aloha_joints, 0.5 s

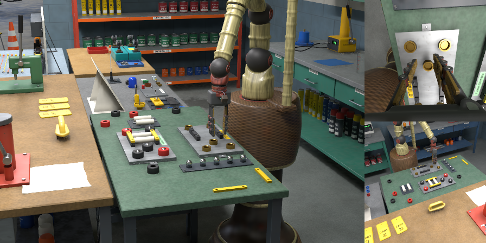R joints -42 1 39 107 -1 33 136, 357 293 85, 0 -1 -100, 100 -6 0, 44. Torso joints 248. Base. Camera 1176 2330 832, -29 -91 -31, -95 31 0
[-0.736, 0.025, 0.678, 1.873, -0.014, 0.571, 2.374, 0.33, 0.248, 0.000, 0.000, 0.000]

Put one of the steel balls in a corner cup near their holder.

[-0.928, 0.166, 0.625, 1.698, -0.003, 0.659, 2.555, 0.33, 0.248, 0.000, 0.000, 0.000]
